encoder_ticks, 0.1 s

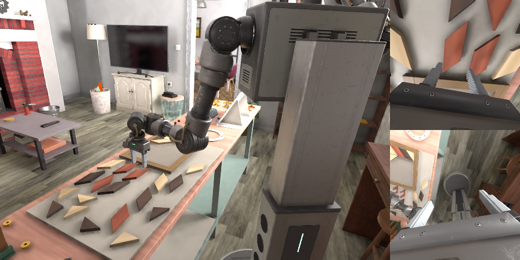R joints 128 6 -85 127 -71 35 -141, 315 -26 551, 0 0 -100, 0 -100 0, 110. L joints 0 10 41 90 51 -100 49, 264 576 59, 0 0 -100, 62 79 0, 59. Torso joints 903. Base. Camera -700 415 621, 92 -9 -38, -9 -100 4
3509,2115,1085,3493,1238,2448,444,110,2045,2161,2514,3074,2633,908,2611,59,903,0,0,2048

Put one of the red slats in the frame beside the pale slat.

3508,2115,1084,3492,1238,2447,443,110,2028,2149,2568,3081,2642,919,2595,59,903,0,0,2048
